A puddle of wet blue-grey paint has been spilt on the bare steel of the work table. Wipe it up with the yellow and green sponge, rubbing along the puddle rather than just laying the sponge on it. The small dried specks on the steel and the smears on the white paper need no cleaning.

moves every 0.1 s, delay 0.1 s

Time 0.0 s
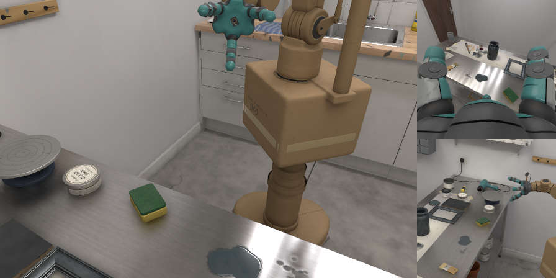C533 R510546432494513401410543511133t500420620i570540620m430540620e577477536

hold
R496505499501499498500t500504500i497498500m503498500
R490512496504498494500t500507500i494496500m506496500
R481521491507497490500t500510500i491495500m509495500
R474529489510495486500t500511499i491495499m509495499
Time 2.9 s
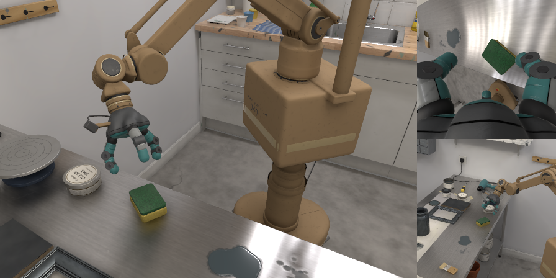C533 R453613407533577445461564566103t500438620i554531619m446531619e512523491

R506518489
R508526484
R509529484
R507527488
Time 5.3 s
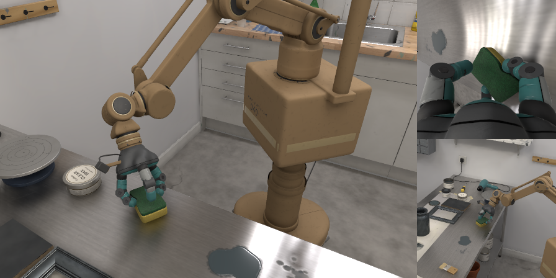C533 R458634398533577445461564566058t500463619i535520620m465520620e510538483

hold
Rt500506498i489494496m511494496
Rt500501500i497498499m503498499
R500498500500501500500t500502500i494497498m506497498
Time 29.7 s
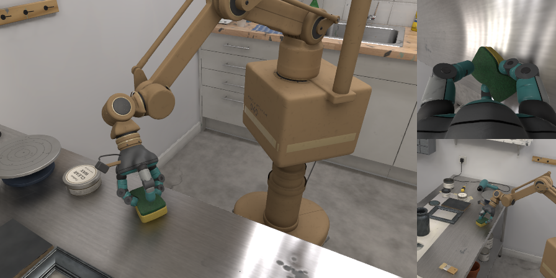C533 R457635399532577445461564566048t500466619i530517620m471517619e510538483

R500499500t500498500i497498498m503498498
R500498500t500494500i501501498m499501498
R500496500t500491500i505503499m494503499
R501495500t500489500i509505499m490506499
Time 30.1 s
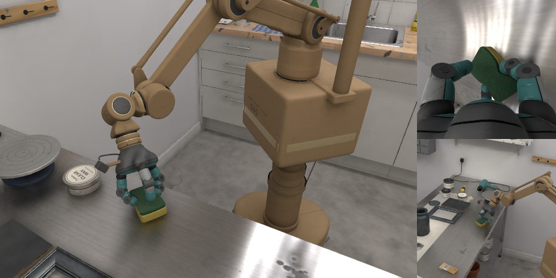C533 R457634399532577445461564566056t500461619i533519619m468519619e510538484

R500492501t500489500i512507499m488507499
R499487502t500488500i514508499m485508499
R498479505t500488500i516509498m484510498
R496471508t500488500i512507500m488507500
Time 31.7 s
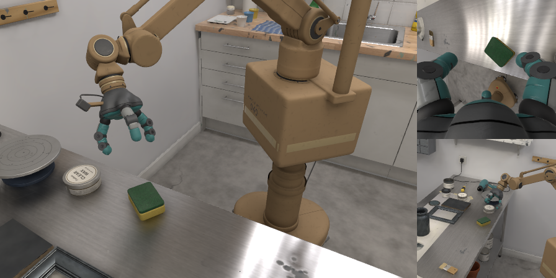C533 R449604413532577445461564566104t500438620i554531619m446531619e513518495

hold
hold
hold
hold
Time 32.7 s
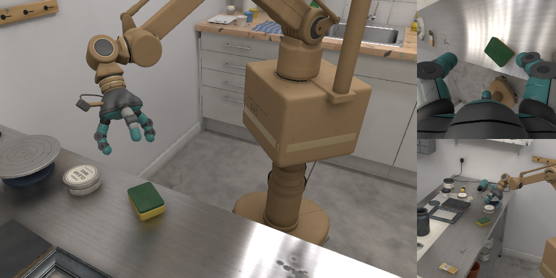C533 R449604413532577445461564566104t500438620i554531619m446531619e513518495

done
